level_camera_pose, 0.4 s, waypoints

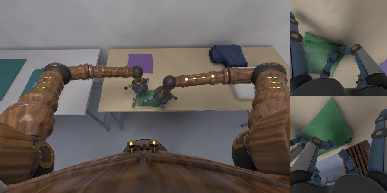R 110 837 400, -11 99 6, 19 8 -98, 25, tips 0 -24 176, 140 0 163, 0 21 175, -140 0 163. L -33 875 500, 8 100 4, -90 5 44, 13, tips 0 16 179, 145 0 159, 0 -17 178, -143 0 160. Base. Camera 1704, 0 88 47, 100 0 0
R528709350489599506519508402025t500500500i500500500m500500500r500500500 L492719375508600504410505544013t500500500i500500500m500500500r500500500 B500500500

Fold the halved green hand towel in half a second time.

R523713351487598513522516404023t500503503i506500494m500499504r494500495 L492720375507600504410505544000t500491495i490500508m500513493r507500505
